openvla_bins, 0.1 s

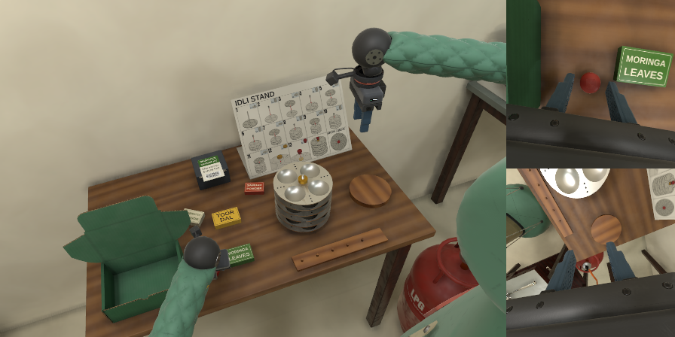R 288 -127 971, 9 70 71, -10 -70 71, 46. L -118 294 1068, 2 41 91, 98 -18 6, 48. Base. Camera 991, -9 -70 -71

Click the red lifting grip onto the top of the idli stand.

128 128 128 128 128 128 107 128 131 131 128 128 128 111 128 128 128
